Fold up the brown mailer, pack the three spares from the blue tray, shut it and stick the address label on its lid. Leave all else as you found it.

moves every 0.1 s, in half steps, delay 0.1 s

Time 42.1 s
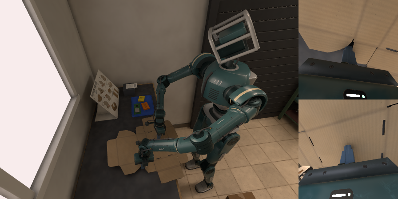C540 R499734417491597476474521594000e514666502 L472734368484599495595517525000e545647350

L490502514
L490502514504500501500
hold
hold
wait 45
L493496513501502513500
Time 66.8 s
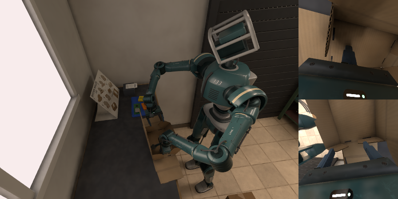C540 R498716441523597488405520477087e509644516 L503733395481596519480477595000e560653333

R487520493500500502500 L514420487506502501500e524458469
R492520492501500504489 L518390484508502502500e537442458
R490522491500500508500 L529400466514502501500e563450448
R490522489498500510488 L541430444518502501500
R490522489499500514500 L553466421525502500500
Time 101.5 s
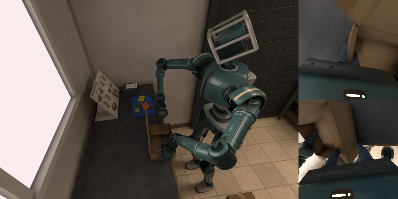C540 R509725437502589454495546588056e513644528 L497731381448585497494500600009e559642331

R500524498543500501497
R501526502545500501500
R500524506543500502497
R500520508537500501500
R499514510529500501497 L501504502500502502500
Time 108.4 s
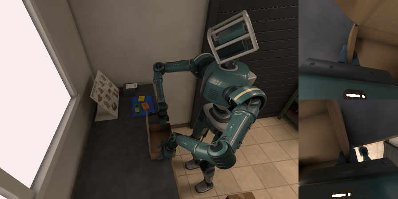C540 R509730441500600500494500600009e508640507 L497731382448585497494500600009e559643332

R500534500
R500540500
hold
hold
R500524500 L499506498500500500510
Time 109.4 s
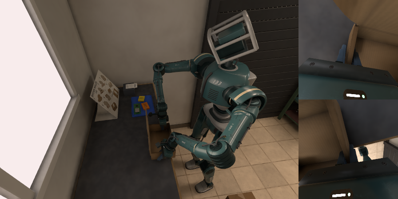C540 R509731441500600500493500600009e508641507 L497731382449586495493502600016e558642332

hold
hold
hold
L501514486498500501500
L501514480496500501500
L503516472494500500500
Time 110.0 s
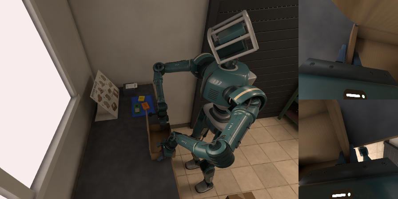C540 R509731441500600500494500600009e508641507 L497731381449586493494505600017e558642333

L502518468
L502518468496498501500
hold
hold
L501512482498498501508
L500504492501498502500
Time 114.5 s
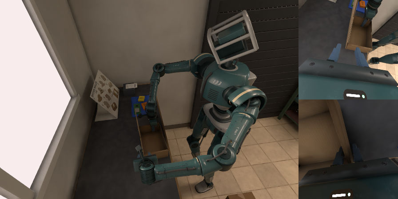C540 R490728441500600500481500598026e508639506 L479689363486565575598500518044e560646331

R500404500
R489410520500500502540e504448534
R467438556498502508540e510454558
R451470587497504512538
R445490597497504514500
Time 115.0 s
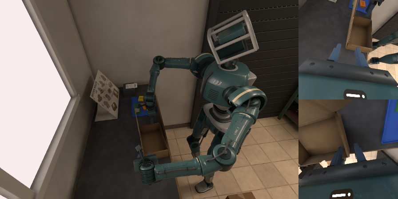C540 R487710446497600499482500598041e508629514 L479689362486565575598500519044e561646331

R442498599499504514500
R440500600498506516500e526496570
R440500600498506518500
R442502601499506520500
R445516597499506518500
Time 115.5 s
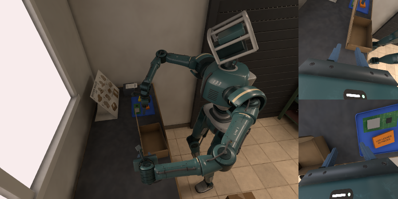C540 R470708474481598497486501599070e517628539 L479689363486565575598500519044e561646331

R446534592499506514500e523516541
R453546579
R465550559
R479538536500500502500
R490518514
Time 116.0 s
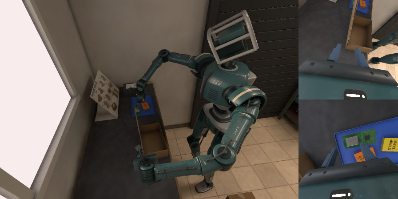C540 R459718495474596497490501599070e521633545 L479689363486565575598500519044e561646331

R499504504
hold
hold
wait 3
L500498500
hold
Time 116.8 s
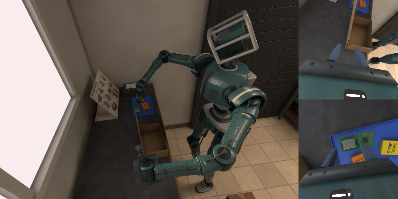C540 R458719496473596496490501599070e521634545 L479689363486565575598500519044e560646331

hold
hold
R499532498
R497562497500498500500
R498566500
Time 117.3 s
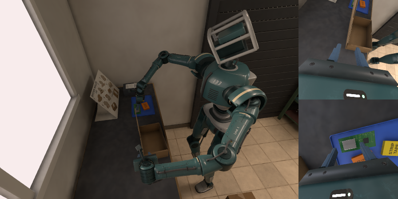C540 R458726495473596496489501599070e520637544 L479688363486565575598500519044e561646331

R498548501
R500526500
hold
R500500500
R500500500500500500496
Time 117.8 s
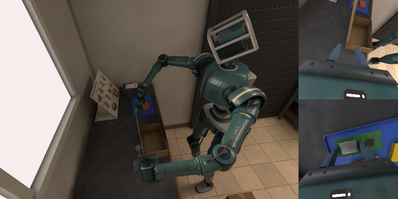C540 R458732495473596496489501599070e519640542 L479688363486565575598500519044e561646331

hold
R500500500500500500496
hold
R500500500500500500496
hold
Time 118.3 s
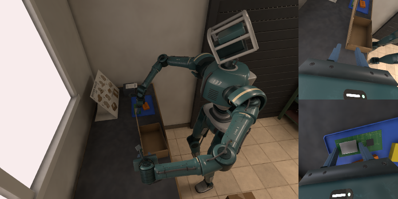C540 R458732495473596496489501599059e519640542 L479688363486565575598500519044e561646331

R500500500500500500496
hold
R500500500500500500496
hold
R500500500500500500496
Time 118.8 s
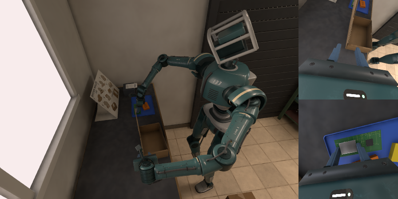C540 R458732495473596496489501599051e519640542 L479688363486565575598500519044e561646331

hold
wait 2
R500486500500500500496
R500466500e502476507
R500430500
R505404497
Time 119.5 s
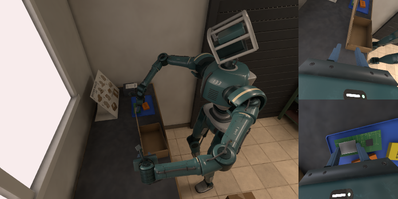C540 R458725496473596496489501599050e520636544 L479689363486565575598500519044e561646331

R520400476
R541418453500498500500
R558452432e496468491
R568480418500496498500
R570496408
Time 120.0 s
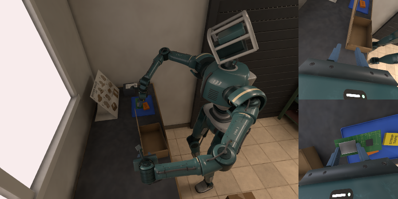C540 R469707482473596496487500599050e520627544 L479689363486565575598500519044e561646331

R566498403500496500500
R554502398500496500500e466496438
R543502393e462498420
R530502388500498500500e463500408
R520504387500498500500e469506403
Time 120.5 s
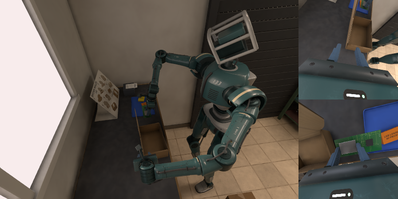C540 R482707455473596496485500599050e511627526 L479688363486565575598500519044e561646331

R512504386e474512397
R506504384498498500500e483510397
R505504384
R505504384500498500500
R504502386500498500500
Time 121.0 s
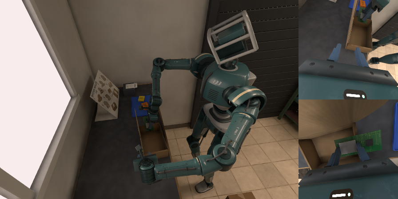C540 R484709424474596496483500599050e507631497 L479689363486565575598500519044e561646331

R505502390e514516394
R504504404498498501500
R503502424
R502502459500498502500
R499500487
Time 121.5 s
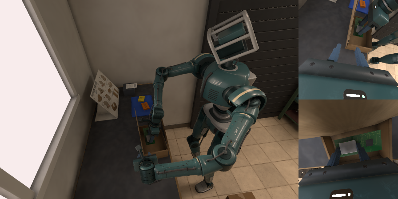C540 R486709402473596495482500598050e512635476 L479689363486565575598500519044e561646331

hold
hold
hold
hold
R500498502
hold
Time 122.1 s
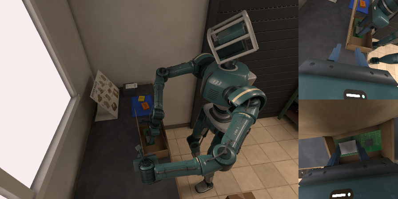C540 R485710402473596495482500598050e512635476 L479689363486565575598500519044e561646331

hold
hold
R485536500
R475572500
R482592499e511554480
R493588496e515546481
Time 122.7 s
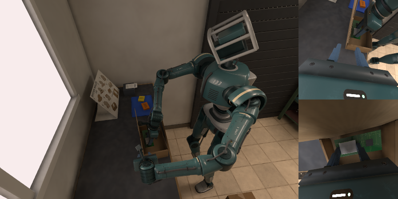C540 R482719402473596495482500598050e513643474 L479689363486565575598500519044e561646331

R500570498
R502546500500500500510
R500522500500500500509
R500508500
R500500500
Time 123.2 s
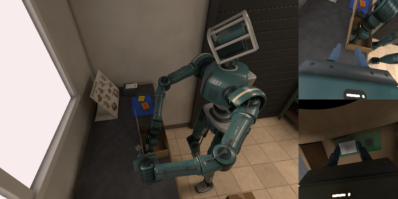C540 R482733402473596495482500598059e515649471 L479688363486565575598500519044e561646331

hold
hold
R502470500
R506438501
R516406504
R524396512500500498540e482430532
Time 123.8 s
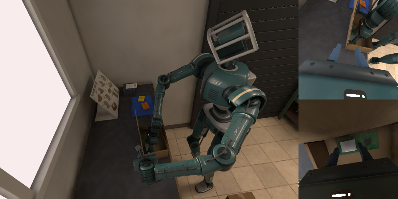C540 R483724402473596495482500598059e513642474 L479689363486565575598500519044e561646331

R517414546501498496540e477434558
R506446584501496494540e476454587
R493476612502496492533e479474608 L500500500
R488496621502496490500e488482614
R488504623503496488500e496492614
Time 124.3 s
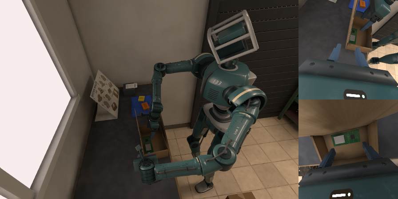C540 R485708417476597495479500598089e508632491 L479688363486565575598500519044e561646331

R488502623503496488500e505492613
R486502622502496490500e512492606
R486504622502496490500e520494602
R486502622503496488500
R488502623505496489500
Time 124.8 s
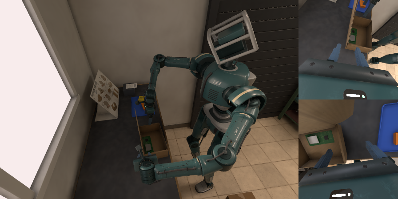C540 R481709453486599495475501597104e511630526 L479689363486565575598500519044e561646331

R488502623505496489500
R488502623505496489500e538498578
R486504622505494489500e540496570
R486508620502494490500
R487526616502496492500
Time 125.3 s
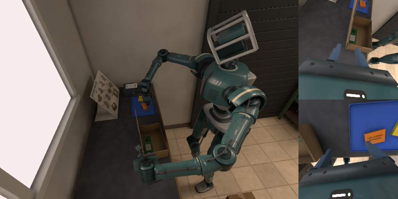C540 R478709482495600498471500596104e519630543 L479688363486565575598500519044e561646331

R487540608503498495500
R491550586503498497500
R493548560
R496530532e503506505
hold
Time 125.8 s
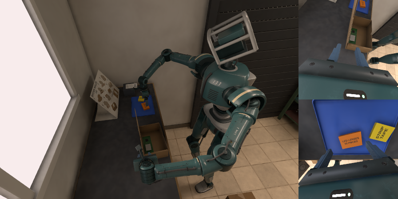C540 R476719507500600499469501595104e527635554 L479688363486565575598500519044e561646331

R500500500
hold
hold
hold
R499532498
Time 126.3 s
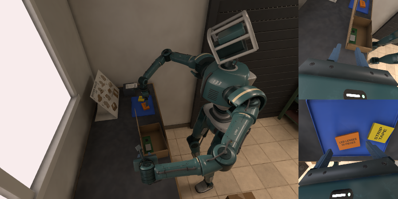C540 R476720509500600500469500595104e527635554 L479689363486565575598500519044e561646331

R499562498
R500566498
R500548500
R500526500
hold
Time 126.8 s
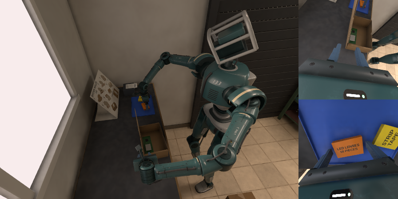C540 R476733508500600500469500595104e525640550 L479688363486565575598500519044e561646331

hold
R500500500500500500497
hold
R500500500
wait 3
R500500500500500500497
hold
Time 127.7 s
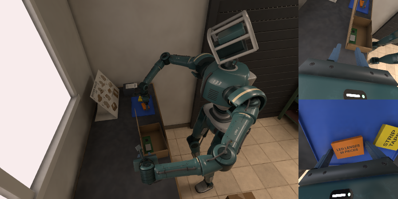C540 R475733508500600500469500595098e525640550 L479689363486565575598500519044e561646331

R500500500500500500497
hold
R500500500500500500497
hold
R500500500500500500497
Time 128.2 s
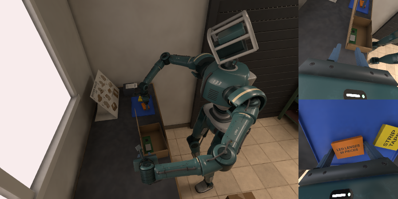C540 R475733508500600500469500595092e525640550 L479689363486565575598500519044e561646331

hold
R500500500500500500497
hold
R500500500500500500497
hold
hold
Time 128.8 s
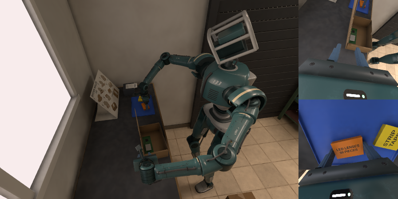C540 R475733508500600500469500595084e525640550 L479689363486565575598500519044e561646331

hold
R500486500
R500466500500500500497
R498432500e511466515
R501406494
R507400471
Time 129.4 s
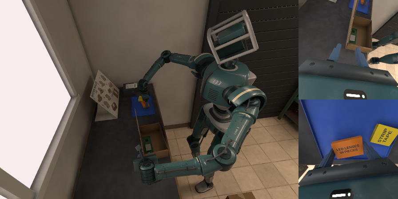C540 R475723508500600500469500595084e526637552 L479688363486565575598500519044e561646331

R514416444500502498500
R519450416500504498500
R522480396500506500500e464486454
R526498389500506500500e457488440
R526500389500506500500 Le498498500
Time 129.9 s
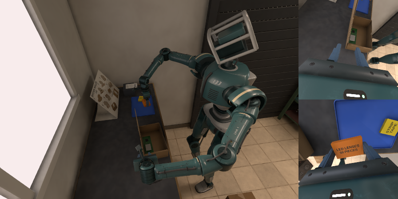C540 R480709489500600500472500596084e523630548 L479689363486565575598500519044e561646331

R526502389500506500500
R524504387498506500500
R524506388498506500500
R524502388500504500500
R526502389500504500500
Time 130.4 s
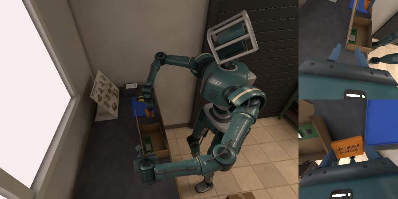C540 R487709456500600500477500597084e511630523 L479689363486565575598500519044e561646331

R528502389498504500500e480504408
R526502389498504500500e486504402
R525502393500504500500e492510401
R521502406e499508415
R516500428500502500500
